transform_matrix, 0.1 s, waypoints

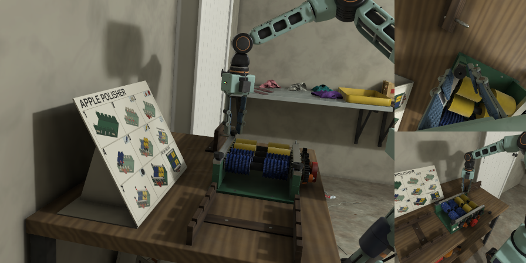R 581 -122 117, 0 0 -100, -77 -63 -1, 36. Base. Camera 473 1152 400, 17 -96 -23, -98 -20 7
matrix: 0.634 -0.773 0.004 0.581 -0.773 -0.634 0.004 -0.122 -0.001 -0.005 -1.000 0.117; gripper: 0.036
base: 0.000 0.000 0.000

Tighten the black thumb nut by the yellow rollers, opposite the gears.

matrix: 0.978 -0.207 0.000 0.581 -0.207 -0.978 0.004 -0.122 -0.001 -0.004 -1.000 0.116; gripper: 0.018
base: -0.001 0.000 0.000
